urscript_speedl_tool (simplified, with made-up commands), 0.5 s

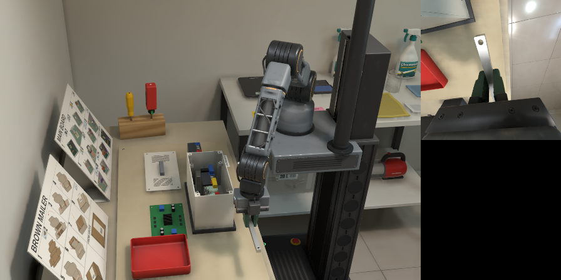R 134 991 1169, 0 100 -1, 99 0 14, 12. Base. Camera 1920, 1 52 85, 100 -2 0

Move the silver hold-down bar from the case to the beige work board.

speedl(in_tool([0.002, -0.001, 0.171, 0.00, 0.00, 0.00]), a=5)
rq_move(254)
set_base([0.000, 0.000, 0.000])
